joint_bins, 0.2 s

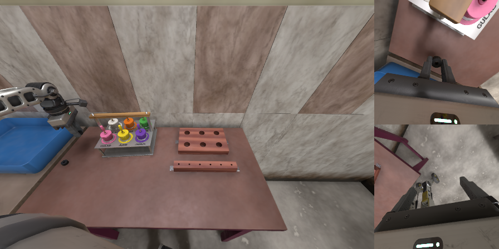R joints 106 101 -94 129 -85 101 -131, 270 -400 1053, 0 0 -100, -34 -94 0, 110. L joints 64 83 -78 66 -87 76 105, 363 621 920, 1 0 -100, -84 -54 0, 23. Torso joints 463. Base. Camera 120 23 1341, 70 21 -68, 28 -96 0

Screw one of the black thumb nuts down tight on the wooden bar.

129 128 126 128 128 128 128 255 152 124 131 130 117 152 159 33 129 128 128 128
